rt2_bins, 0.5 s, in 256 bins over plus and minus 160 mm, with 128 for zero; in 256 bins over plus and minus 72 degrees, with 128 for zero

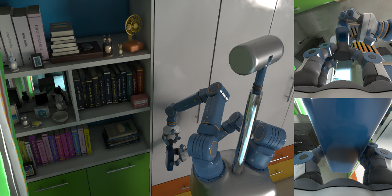R 411 192 21, 3 97 -26, 100 -3 1, 67, tips 0 -46 116, 15 43 117, -15 43 117. L 410 199 175, -16 3 -99, -4 -100 -2, 23, tips 0 24 116, 16 -22 117, -15 -21 117. Camera -835 635 1315, 83 -19 -53, -22 -98 0

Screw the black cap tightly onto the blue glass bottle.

0 128 128 128 128 128 128 139 128 128 128 128 128 128 128 128 128 127 128 122 128 128 92 240 128 124 125 128 133 126 128 132 126
